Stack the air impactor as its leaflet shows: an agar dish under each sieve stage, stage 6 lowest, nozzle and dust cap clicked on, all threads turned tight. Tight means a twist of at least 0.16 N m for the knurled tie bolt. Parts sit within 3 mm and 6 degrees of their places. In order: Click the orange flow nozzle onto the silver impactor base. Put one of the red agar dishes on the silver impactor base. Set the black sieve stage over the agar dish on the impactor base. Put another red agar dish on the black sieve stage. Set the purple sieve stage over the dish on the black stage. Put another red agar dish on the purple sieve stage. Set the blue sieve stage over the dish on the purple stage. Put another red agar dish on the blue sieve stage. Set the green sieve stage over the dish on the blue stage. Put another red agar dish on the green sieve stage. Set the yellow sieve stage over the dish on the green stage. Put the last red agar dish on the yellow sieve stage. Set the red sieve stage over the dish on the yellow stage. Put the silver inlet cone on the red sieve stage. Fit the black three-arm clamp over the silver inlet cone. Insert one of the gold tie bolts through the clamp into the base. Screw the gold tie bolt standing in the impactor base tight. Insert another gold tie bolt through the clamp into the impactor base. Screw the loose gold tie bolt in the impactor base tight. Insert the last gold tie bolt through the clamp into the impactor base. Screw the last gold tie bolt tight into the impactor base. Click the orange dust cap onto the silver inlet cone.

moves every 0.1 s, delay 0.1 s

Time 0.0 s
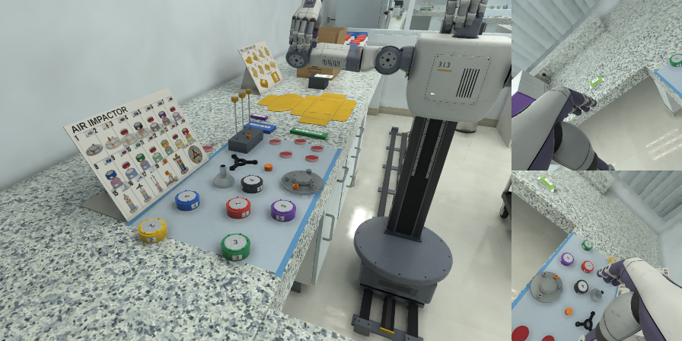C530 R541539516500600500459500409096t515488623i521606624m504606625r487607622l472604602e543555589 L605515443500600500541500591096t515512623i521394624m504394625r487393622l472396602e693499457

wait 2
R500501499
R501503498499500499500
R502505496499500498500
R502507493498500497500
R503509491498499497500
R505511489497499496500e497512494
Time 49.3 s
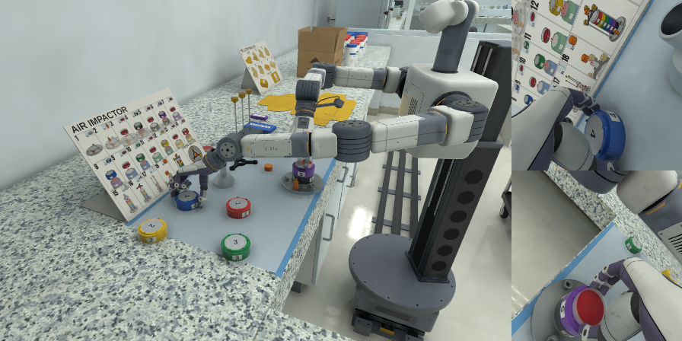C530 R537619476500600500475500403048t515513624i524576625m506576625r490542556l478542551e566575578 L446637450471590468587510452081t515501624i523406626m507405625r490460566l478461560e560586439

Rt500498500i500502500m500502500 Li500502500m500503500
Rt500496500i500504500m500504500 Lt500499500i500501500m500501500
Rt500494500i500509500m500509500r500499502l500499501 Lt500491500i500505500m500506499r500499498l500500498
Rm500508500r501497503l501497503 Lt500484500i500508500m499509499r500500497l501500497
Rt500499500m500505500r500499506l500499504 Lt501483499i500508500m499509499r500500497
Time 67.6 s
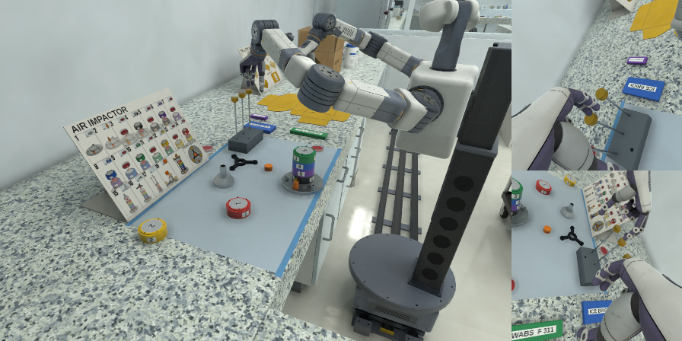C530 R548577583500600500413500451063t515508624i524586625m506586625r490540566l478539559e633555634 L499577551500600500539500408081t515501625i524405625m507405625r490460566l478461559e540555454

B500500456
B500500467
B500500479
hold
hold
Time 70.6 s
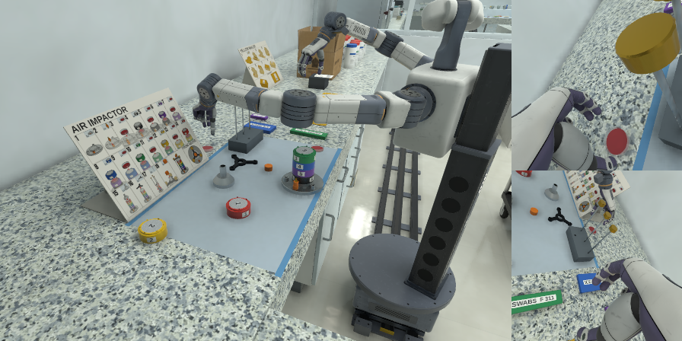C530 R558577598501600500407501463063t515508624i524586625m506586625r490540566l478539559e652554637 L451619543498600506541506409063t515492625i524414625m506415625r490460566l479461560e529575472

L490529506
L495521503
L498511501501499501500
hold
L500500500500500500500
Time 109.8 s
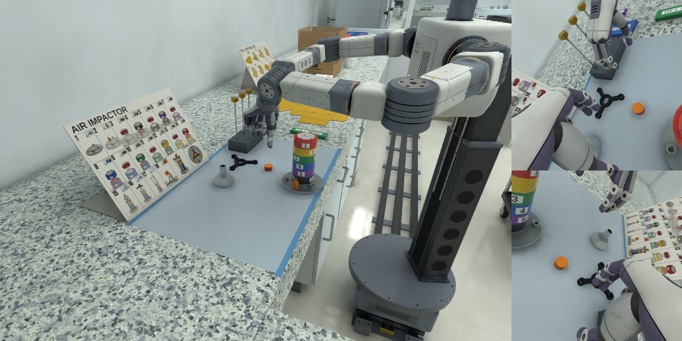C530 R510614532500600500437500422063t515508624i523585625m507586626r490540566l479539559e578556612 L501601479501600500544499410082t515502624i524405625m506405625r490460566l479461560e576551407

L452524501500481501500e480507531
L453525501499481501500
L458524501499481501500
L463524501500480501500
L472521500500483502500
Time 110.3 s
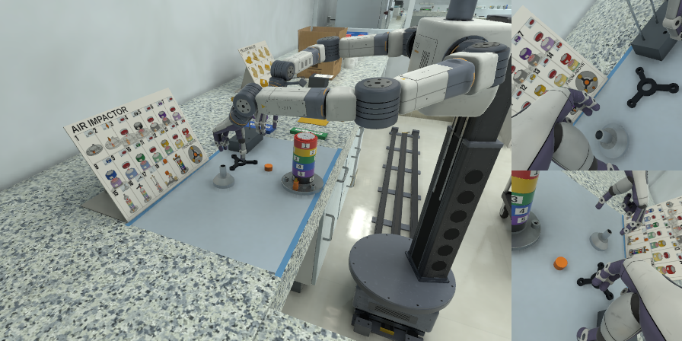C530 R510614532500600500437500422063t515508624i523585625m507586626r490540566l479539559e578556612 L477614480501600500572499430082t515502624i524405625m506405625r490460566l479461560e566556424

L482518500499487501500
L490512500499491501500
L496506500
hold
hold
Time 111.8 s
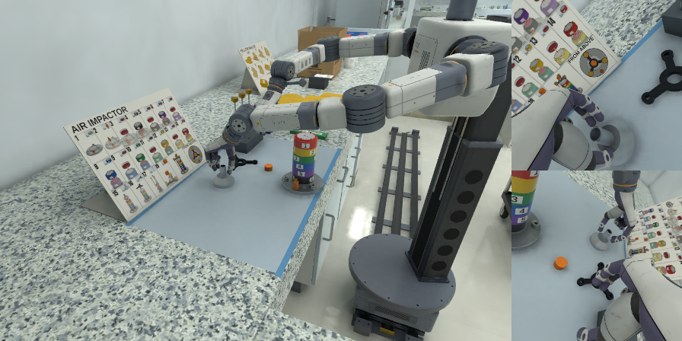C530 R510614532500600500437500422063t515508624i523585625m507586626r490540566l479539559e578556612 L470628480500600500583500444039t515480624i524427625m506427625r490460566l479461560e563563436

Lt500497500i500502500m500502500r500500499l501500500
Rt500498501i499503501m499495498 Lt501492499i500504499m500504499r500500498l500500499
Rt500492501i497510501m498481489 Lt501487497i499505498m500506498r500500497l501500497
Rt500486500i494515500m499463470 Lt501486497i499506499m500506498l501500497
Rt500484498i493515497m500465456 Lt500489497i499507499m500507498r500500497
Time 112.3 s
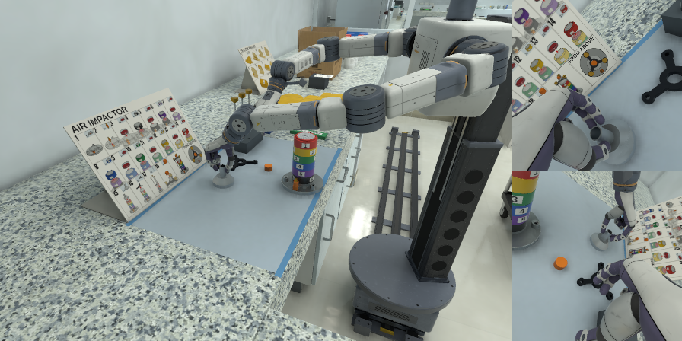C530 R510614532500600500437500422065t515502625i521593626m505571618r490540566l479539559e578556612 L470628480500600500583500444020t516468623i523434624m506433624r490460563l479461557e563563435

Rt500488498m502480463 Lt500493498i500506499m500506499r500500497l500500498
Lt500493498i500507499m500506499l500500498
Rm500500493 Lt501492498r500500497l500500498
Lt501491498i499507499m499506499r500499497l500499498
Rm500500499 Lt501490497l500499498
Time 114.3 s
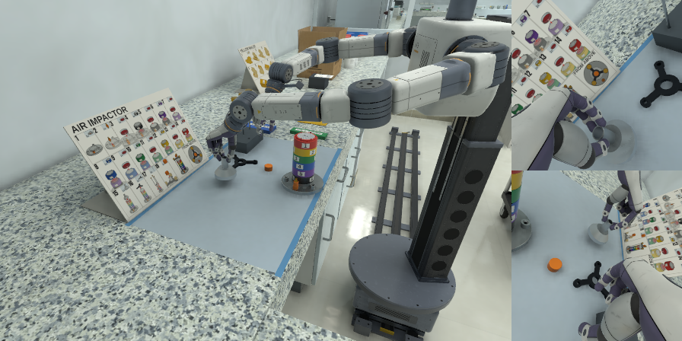C530 R507616530501600500432500427034t515513624i515581625m506544574r490540566l479539560e576556610 L474616480500600499577500436015t515467624i524438625m506437625r490460562l479460556e564558430

R485507490500506501500 L535460499501516499500t501488496i499506498r500500497l500500498
R484508489500506501500 L538462500500516499500t501487496i499507498m499506498l500500498
R482510488500505500500 L540464500500516499500r500499497l500499498
R481511488500505500500 L541465500500516499500t501486496i499508498m500507498l500499498
R480511487500506500500e492503473 L543466499501516499500i498509497
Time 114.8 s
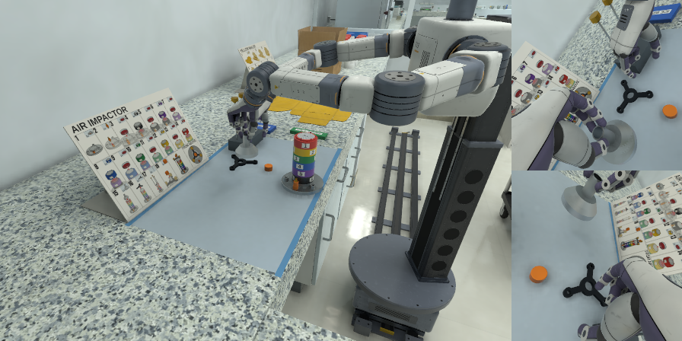C530 R498620524501600499425500434036t515512624i515582625m506544574r490540566l479539560e572558600 L493596479500600499556500417014t515467624i524438625m506437625r491459558l479460553e571549413

R480510487500506501500 L543468500501516499500t502485495m500508497r499499499l500499499e518488477
R482509488501506501500 L545470500500516499500e516487480
R484510489500506501500 L546471500500516499500
R485509491500505500500 L546475500500516499500r500499499
R487508492500505500500 L546477500500516499500
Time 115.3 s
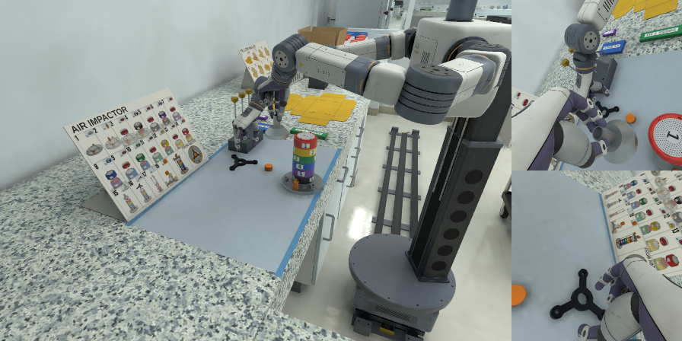C530 R488626518500600499418500442036t515512624i515582625m506544574r490540566l479539560e569561587 L517580478499600500530500405014t515467624i523439625m506438625r490458556l478458551e580544401

R490508492500506501500 L544484500500516499500
R492508494500506501500 L539491500501515499500e512498489
R493506496500505500500 L528501500501513499500e509500492
R495505497500503500500 L515509500500510499500
R497504499 L506510500
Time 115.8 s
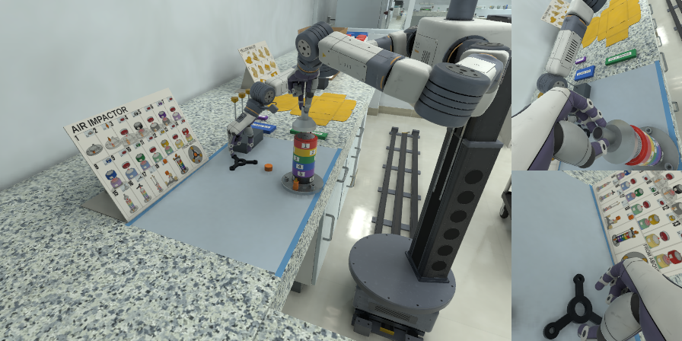C530 R484630515501600499413500450036t515512624i515582625m506544574r490540566l479539560e568563577 L536576477499600500504500400014t515467624i523439625m506438625r490457556l478458551e587543394

R499502500
hold
hold
hold
hold
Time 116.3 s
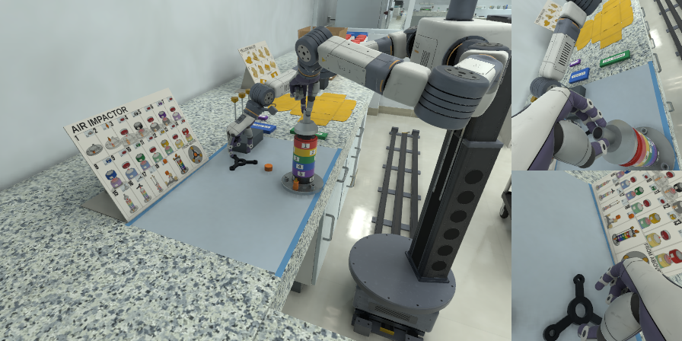C530 R483630515500600500413500451036t515512624i515582625m506544574r490540566l479539560e568564575 L537578477500600500502500400014t515467624i523439625m506438625r490457556l478458551e587544394

R499509500500501500500 L499507500
R499517500 L498513500500500499500
R500519500 L498515500
R500515500 L499511500
R501512500 L500508500
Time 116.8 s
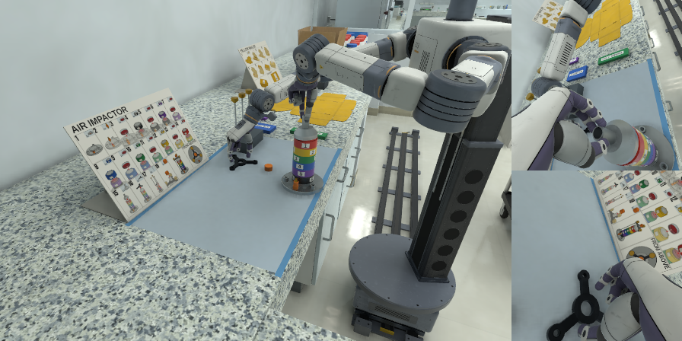C530 R483636515500600499413500451036t515512624i515582625m506544574r490540566l479539560e569567573 L536583477501600500502500400014t515467624i523439625m506438625r490457556l478458551e587545394

R500508500 L500508500t501485495m500506498
L499508500
L499508500
hold
R500501500
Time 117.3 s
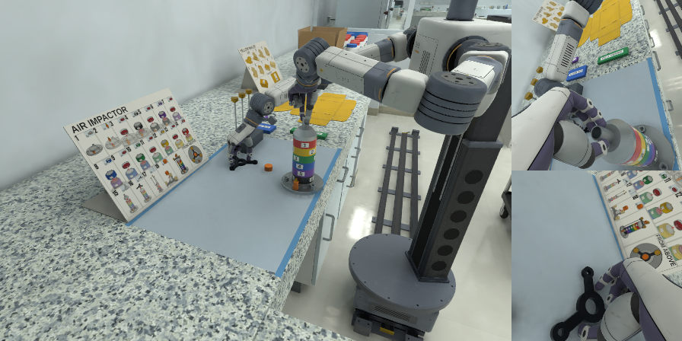C530 R483639515500600500413500451036t515512624i515582625m506544574r490540566l479539560e569569571 L536584477501600500502500400014t515468624i523439625m506439625r490457556l478458551e587546394

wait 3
R499501500
L499501500
Ri499501500 L499494500
L499487501
L499482501
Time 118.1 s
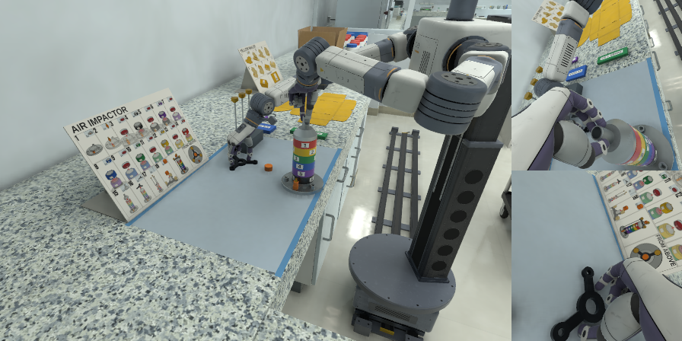C530 R483639515500600499413500451036t515511624i515581625m506544574r490540566l479539560e569569572 L536583477501600500502500400014t515467624i523439625m506438625r490457556l478458551e587546394

L500485500
Rt499500500i500501500
L500498500
hold
hold
L500507499
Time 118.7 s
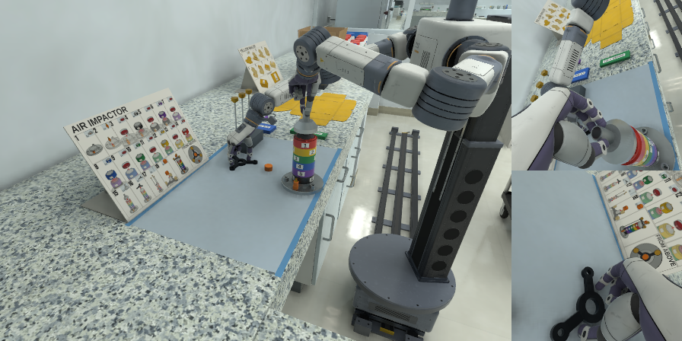C530 R483639515500600499413500451036t515511624i515582625m506544574r490540566l479539560e569569572 L536578477501600500502500400014t515467624i523439625m506438625r490457556l478458551e587544395

L501513498501500500500
L501515498502500500500
L500511499
L500508500e501498499
Ri501501500 L500505501e501497499
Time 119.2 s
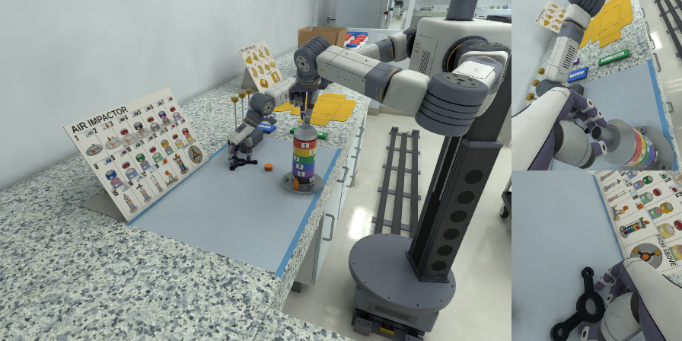C530 R483639515500600500413500451037t515511624i515582625m506544574r490540566l479539560e569569572 L536583477501600501502501400014t515467624i523439625m506438625r490457556l478458551e588547394

L500504500e500500500
Li499509497m500505498
hold
Ri500499500
Rt501500500
L500504500
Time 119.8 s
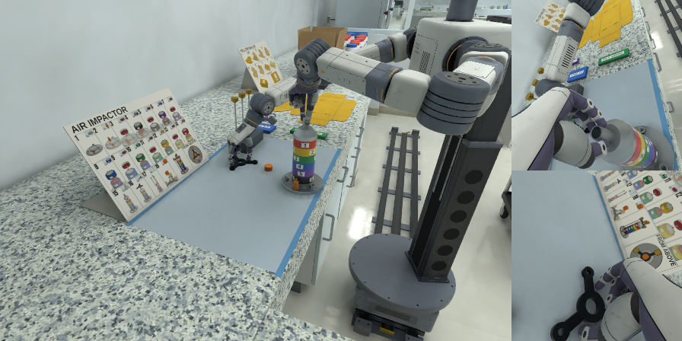C530 R483639515500600500413500451037t515511624i515583625m506544574r490540566l479539560e569569572 L536584477501600502502502400014t515467624i524439625m506439625r490457556l478458551e588546393

L500503500
L500497500
L500490500
L499484500
Ri499499500 L499483500
L500488500
hold
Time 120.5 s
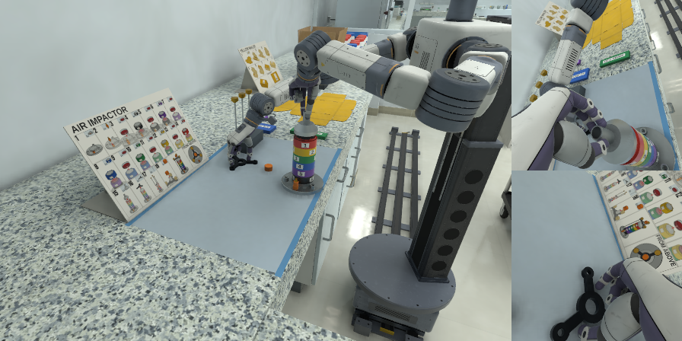C530 R483639515500600499413500451037t515511624i515582625m506544574r490540566l479539560e569569572 L536579477501600501502501400014t514467624i524439625m506438625r490457556l478458551e588545394

hold
hold
L499507500
L500514500500500501500
L500515500
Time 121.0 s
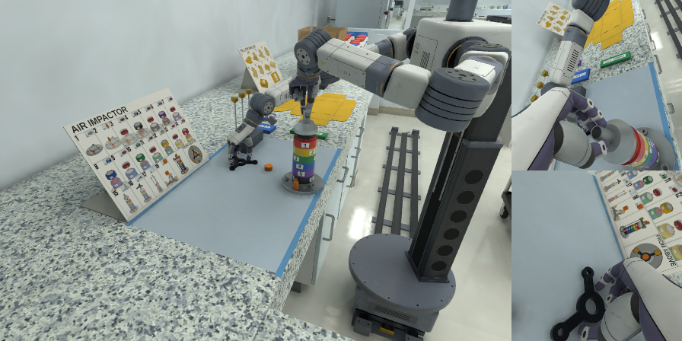C530 R483639515500600499413500451037t515511624i515582625m506544574r490540566l479539560e569569572 L536580477501600501502501400014t514467624i524439625m506438625r490457556l478458551e588545394

Rt500501501 L500512500
Ri501500501 L500508500
L500506500
Ri501500500 L500504500
L499505500
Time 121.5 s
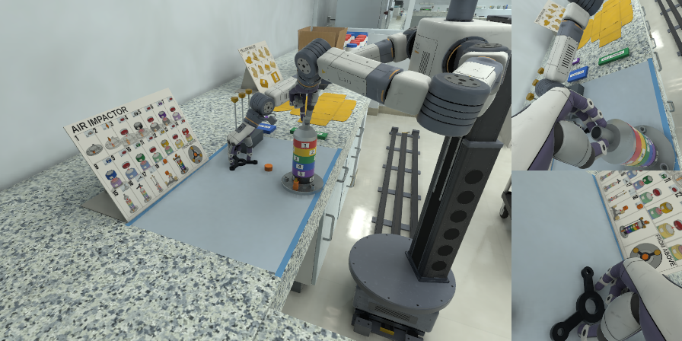C530 R483639515500600500413500451036t515512625i515582626m506544574r490540566l479539560e569569572 L536584477500600502502502400014t514467624i524439625m506438625r490457556l478458551e588547393

Rt500506499i500493499m500500499r500500499l500500499 Lt503484495i498509497m500504499
Rt500499499i500501500m500500501r499500500
Rm500500501r499500500
Rr500500501
Rl501500500 L500503500
Ri499502500 L500497500
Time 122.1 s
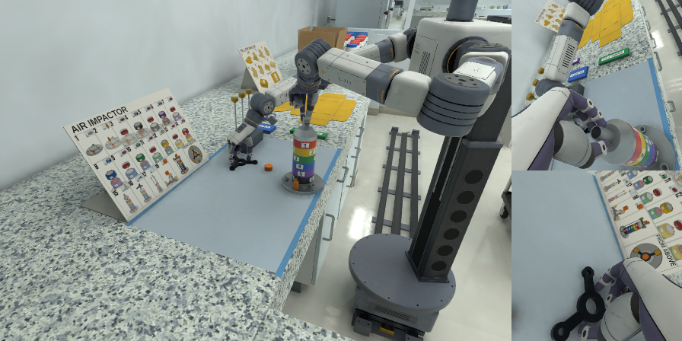C530 R483639515500600500413500451036t515512624i516581626m506544575r490540566l478539559e569569572 L536584477500600502502502400014t515467624i524439625m506438625r490457556l478458551e588547393

L499490500
L499484501
Ri500503499 L500483500
L500489500
hold
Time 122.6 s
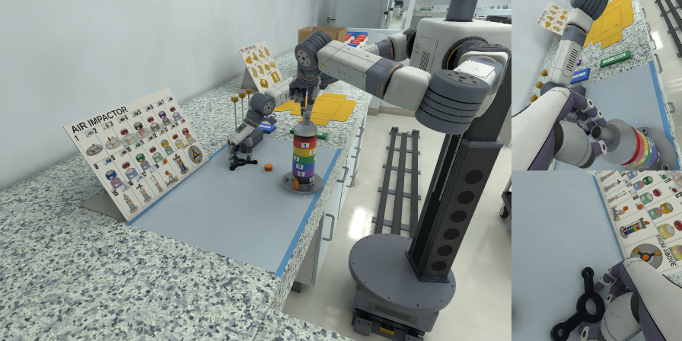C530 R483639515500600499413500451036t515511624i515582625m506544575r490540567l479539559e569569572 L536579477500600501502501400014t515467624i524439625m506438625r490457556l478458551e588545394

Ri500500501
Ri500499501
L500500500
Ri500498500 L501506499
L502511498501500501500e505500496
L501512498
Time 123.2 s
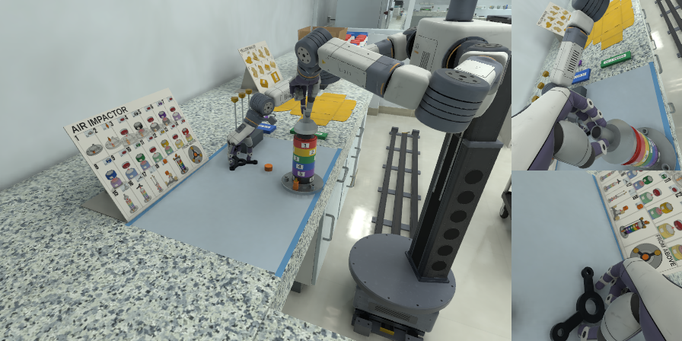C530 R483639515500600499413500451037t515511624i515583625m506544575r490540567l479539559e569569572 L536579477500600501502501400014t515467624i524439625m506438625r490457556l478458551e588545393

Ri500498500 L501509499
L501507500
L500505500
L499503500
L499502500
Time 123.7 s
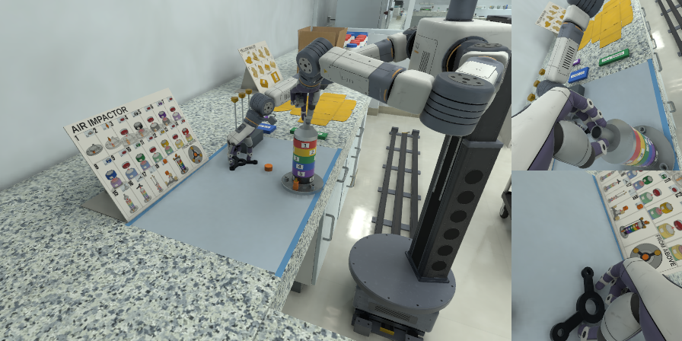C530 R483639515500600499413500451037t515511624i515583625m506544575r490540567l479539559e569569572 L537584476499600502502502400014t515467624i524439625m506438625r490457556l478458551e589546392

Ri501497500 L500501500
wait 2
Ri500498500
Rt500506500i500493500 Lt503489497i499508498m500504499
Rt500502500i500498500m500500499r500500499 Lt501496499i500503499m500501499
Rt500506500i500494500m500500498r500500498 L500500500t500501500i500499500m500499500
Rt500510499i501490499m500500497r500500497l500500497 Lt500503500i500497500m500497500
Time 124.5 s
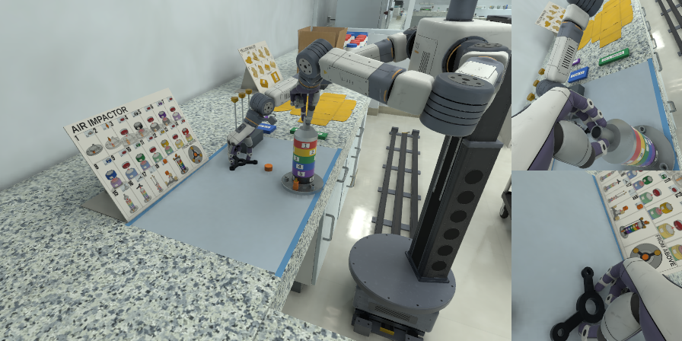C530 R483639515500600499413500451032t515514624i515579625m506544575r490540566l479539559e569569572 L537584476499600502502502400014t515467624i524439625m506438626r490457556l478458551e589546392

Rt500512499i501488499m500500497r500500497 L500499500t500505500i499495500m500495500
Rt501511498i501488498m500500497r500500497 Lt500511500i500489500m500489500r500500503l500501501
Rt501511498m500500497r500500497l501501498 L499498500t500509500i500492500m500492500r500501504l501502505
Ri501488498m500500497r500500497l501501498 L499498500r500502507l500501504
R500500500m500500497r500500497l501501498 L499497500r500501504l500501503
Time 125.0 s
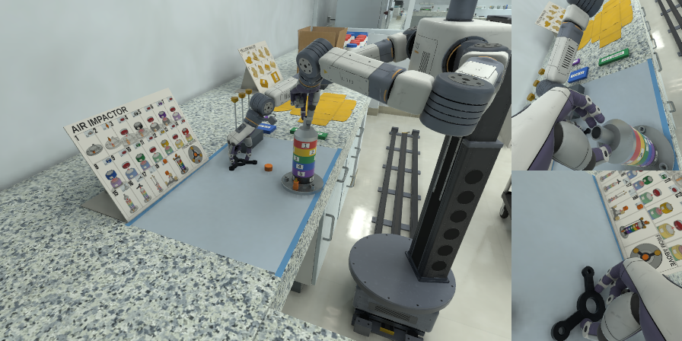C530 R483639515500600499413500451025t515519624i515575625m506544570r490540562l479539556e569569572 L537584476499600502502502400035t515477624i524428625m506427626r490458558l478459553e589546392

R500493500m500500497r500500497l500500498 L500493500r500500503l500500502
R501483500500498500500 L500488500r500500502
R505472497500494500500m500500497r500501498l500500498e496483513 L497484499500497500500r500500502l500500502
R510466494500490500500 L494483496500494500500r500500502
R516462489500487500500 L491484493500490500500r500500502l500500502
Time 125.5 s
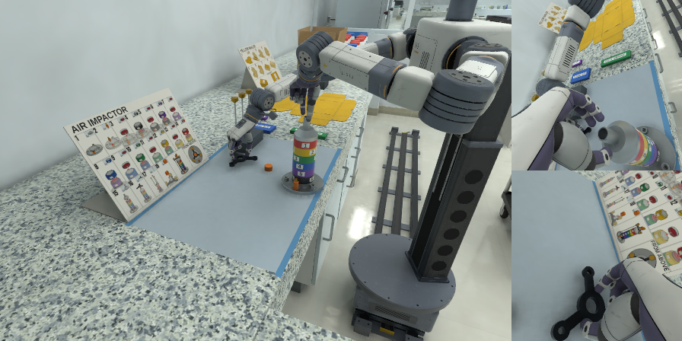C530 R484633514500600500415500448025t515519624i515575625m506544566r490540558l479540553e569565575 L536579476499600502503502400037t515479624i524428625m506427626r490459564l478460557e589544392

R521460486500486500500t500511499m500501498r500501499l500501499 L487484491500487500500
R524459484500485500500 L484483490500486500500r500501501l501500501
R526460483500485499500e499480513 L482484489499486500500l501501501
R529461481500484499500r499501499l500501499 L481484488499485500500
R529461480500484499500 L481485487500485500500
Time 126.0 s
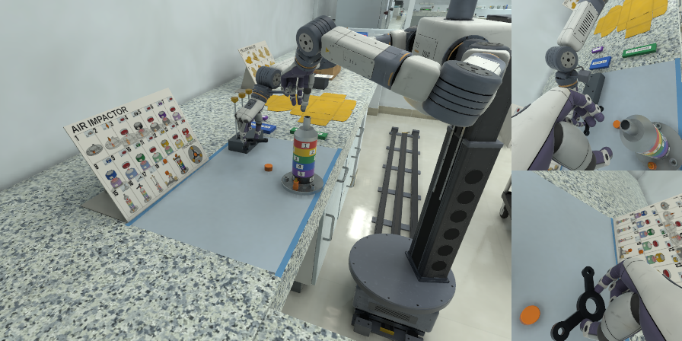C530 R495613507500600500430499428026t515519624i515575625m506545563r490541557l478541551e567556584 L529570472499600502525502403037t515479624i524428625m506427626r490460566l479461559e590541392

R530463479500485499500 L481485487500486500500
R530464479500485500500 L480486487499486500500
R531465479500485500500 L480486487499486500500
R532466479500485499500e499485496 L480487487500485500500
R533467478500484499500e499483494 L481488488500485500500
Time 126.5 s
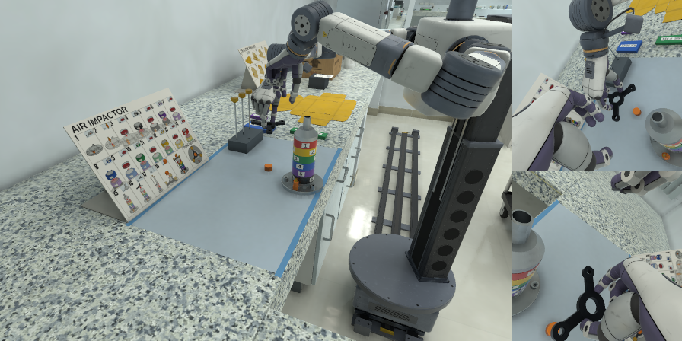C530 R510593496499600500453500412026t515519624i515575625m506545563r490542556l478542551e567548585 L518562465499600501550501413037t515479624i524428625m506427626r490460566l479461560e589537393

R534468477500484499500 L482489489499486500500
R534471477500485500500 L484491490499486500500
R534474478500485500500 L485493491500486500500
R532480479500485499500 L487495492500486500500e499492502
R528487481500485499500 L489496493499486500500
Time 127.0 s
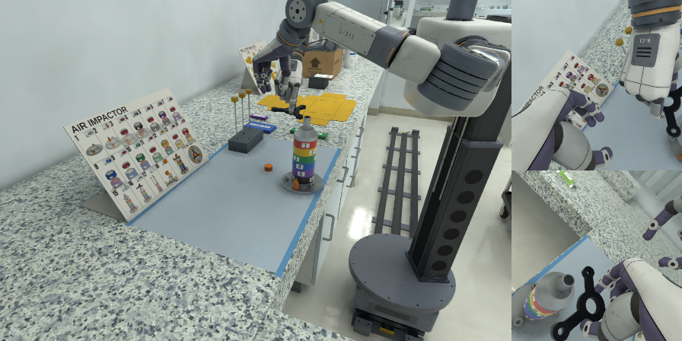C530 R528577483499600500479500402026t515519624i515575625m506545563r490542556l478542551e566541580 L509557459500600501571501429037t515479624i524428625m506427626r490460566l479461560e587534395

R519498487500488500500 L492499494499488500500
R511507493500491500500 L495502496500492500500
R505508497 L497502498500495500500
hold
hold
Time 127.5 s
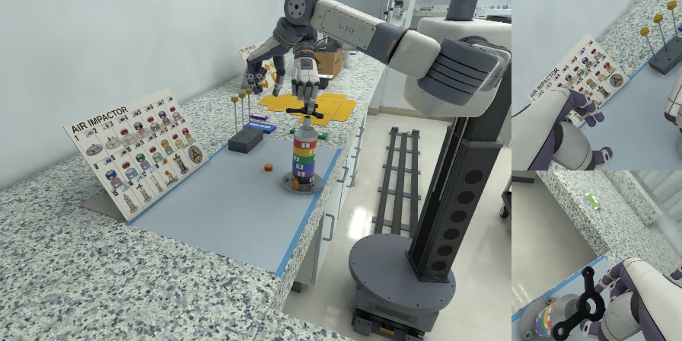C530 R537576477500600500499500400026t515519624i515575625m506545563r490542556l478542551e566542575 L505557457500600500583500444037t515479624i524428625m506427626r490460566l479461560e587532395

hold
R499505499
R499509499
R500509499
R500507500500499500500
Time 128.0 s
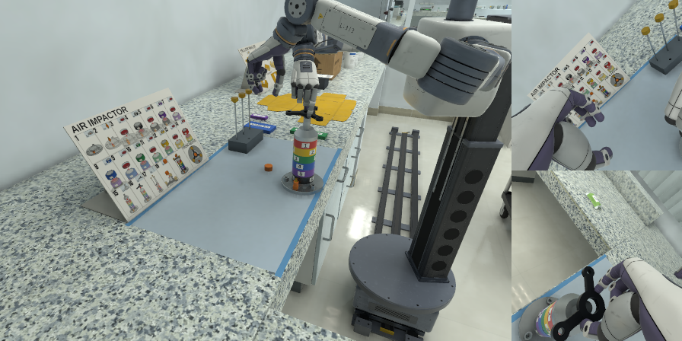C530 R536578477500600500498500400026t515519624i515575625m506545563r490542556l478542551e566543575 L505556457500600500583500444037t515479624i524428625m506427626r490460566l479461560e587532395

R500505500e500501500
R500504500e500498501
R500503500
R500503500
hold
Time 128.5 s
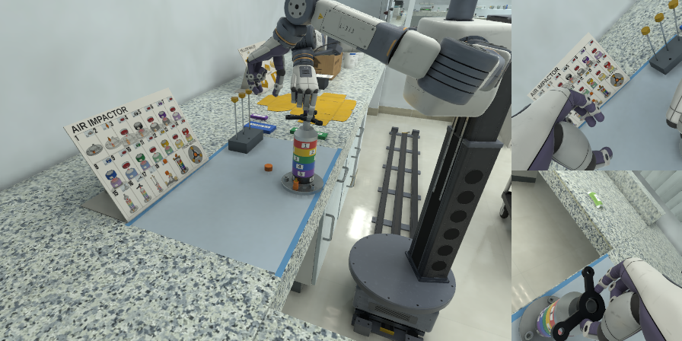C530 R536581477500600500499500400026t515519624i515575625m506545563r490542556l478542551e566544575 L505557457500600500583500444037t515479624i524428625m506427626r490460566l479461560e587532395

hold
hold
R500505500
R500510500
R500513500
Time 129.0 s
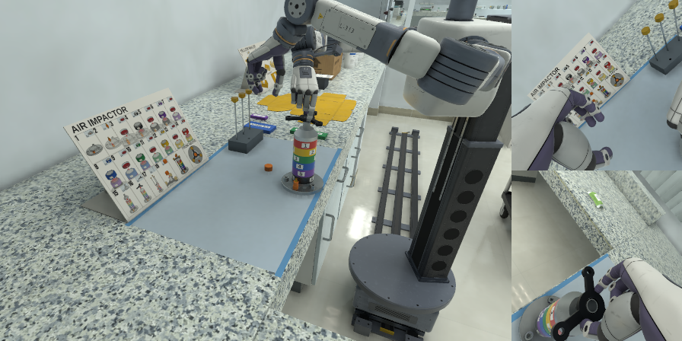C530 R536582477500600500499500400026t515519624i515575625m506545563r490542556l478542551e566544575 L505556457500600500583500444037t515479624i524428625m506427626r490460566l479461560e587532395

R500512500
R500510500
R500507500
R500505500
R500504500
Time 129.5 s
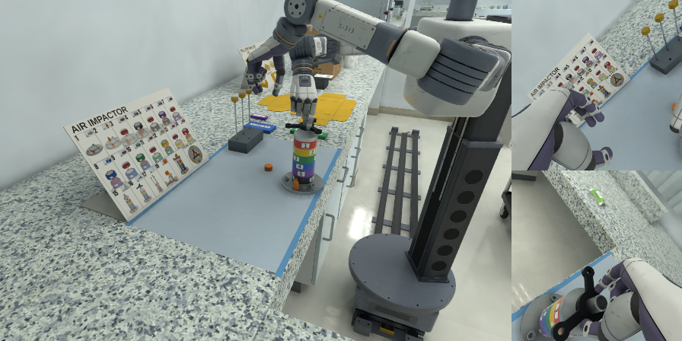C530 R536588477500600500499500400026t515519624i515575625m506545563r490542556l478542551e566548575 L505556457500600500583500444037t515479624i524428625m506427626r490460566l479461560e587532395

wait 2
Rt501509499i500492499r500501500
Rt500503500i500497500
R500501500t500499500i500501500r500499500
Rt500497500i500503500r500499500
Rt500495500i500505500
Rt500493500i500507500m500499505r500499504l500498504
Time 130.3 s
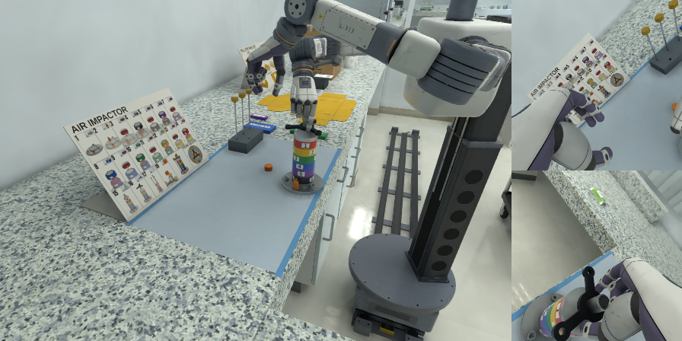C530 R537589477500600500499500400029t515517625i515577625m506545563r490542556l478542551e566548575 L505556457500600500583500444037t515479624i524428625m506427626r490460566l479461560e587532395

Rt500495500i500504500m500499506l500499503
Rt500498500m500500507r500499507l501498505
R500498500m500500506 L499500502
R500491500m500500505r500500504l500500502 L497501507
R500482500r500500502l500500502 L495503515
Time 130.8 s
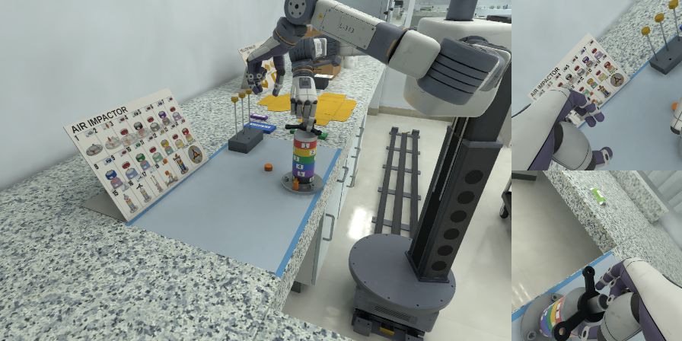C530 R537589477500600500499500400037t515511625i515582625m506544571r490540563l479539556e566548575 L505556457500600500583500444037t515479624i524428625m506427626r490460566l479461560e587532395

R500472503500501500500m500500502r500500502 L492505524500499500500
R499468508500502500500 L490506531
R498476524500505500500l500500502e502485524 L488506538500499500500
R496490539500509500500e503492540 L486507544500499500500e477494527
R495504548500511499500e507500547 L484508547
